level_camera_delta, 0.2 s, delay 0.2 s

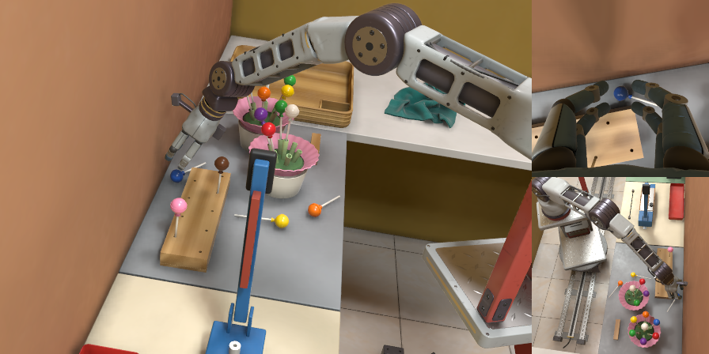R -110 815 1264, -42 90 13, 27 -1 96, 31, tips 18 -24 146, 18 24 146, -18 24 147, -18 -24 146. Base. Camera 896, 6 56 83, 99 -11 0

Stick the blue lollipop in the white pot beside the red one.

R499509500498504500501i500500501m500500500r500500500 B500500500
